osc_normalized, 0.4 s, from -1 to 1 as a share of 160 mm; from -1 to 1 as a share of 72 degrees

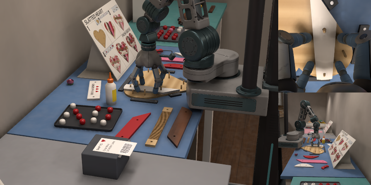R 341 42 32, 0 1 -100, 71 71 0, 82, tips 0 -51 157, 50 0 157, 0 50 157, -51 0 157. Base. Camera -98 1707 783, 25 -87 -41, -96 -27 -1

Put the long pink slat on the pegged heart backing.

[0.001, -0.006, 0.085, 0.000, 0.000, 0.000, -0.02, 0.000, -0.003, -0.002, 0.002, 0.000, 0.001, 0.000, -0.001, -0.002, 0.003, 0.000, 0.000, 0.000, 0.000, 0.000]
